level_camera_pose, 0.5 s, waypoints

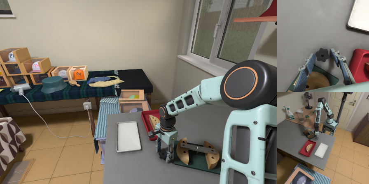R 134 615 473, 0 100 0, -59 0 81, 60. Base. Camera 1602, 0 46 89, 100 0 0
R533654368500600500441500581060 B500500500

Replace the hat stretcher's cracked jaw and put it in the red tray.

R533654368500600500441500581033
